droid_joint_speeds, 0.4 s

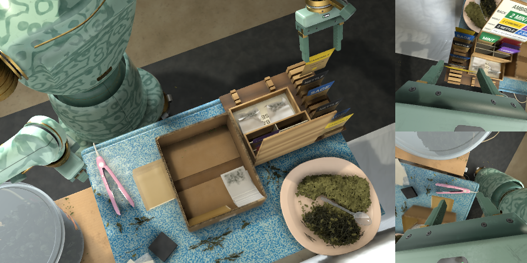R joints 120 64 -78 135 -114 129 -67, 393 -252 214, -6 0 -100, -100 -8 6, 72. L joints 94 70 -57 98 114 -93 30, 625 388 214, 48 -21 -85, -41 -91 0, 79. Torso joints 139. Base. Camera 795 -219 1147, -25 23 -94, 72 69 -2

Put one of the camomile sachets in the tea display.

[0.00, 0.00, 0.00, 0.00, 0.00, 0.00, 0.00, 0.34, 0.32, -0.55, -0.18, -0.21, -0.07, -0.27, 0.44, 0.30, -0.001, 0.000, 0.000, 0.000]
